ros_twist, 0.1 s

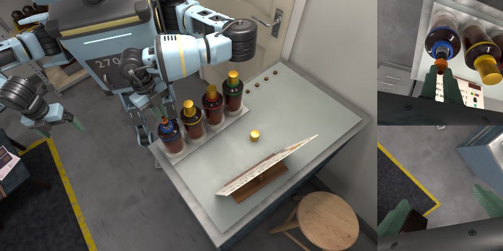R 379 -197 285, 0 0 -100, 0 100 0, 110. L 382 142 272, 25 16 -96, -54 84 0, 12. Base. Camera 832 263 910, -53 -5 -85, 13 98 -14

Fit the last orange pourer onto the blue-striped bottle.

right_twist: {linear: {x: 0.000, y: 0.000, z: 0.000}, angular: {x: 0.00, y: 0.00, z: 0.00}}
right_gripper: {position: 0.110}
left_twist: {linear: {x: -0.001, y: 0.003, z: -0.032}, angular: {x: 0.00, y: 0.00, z: 0.00}}
left_gripper: {position: 0.001}
cmd_vel: {linear: {x: 0.000, y: 0.000}, angular: {z: 0.00}}
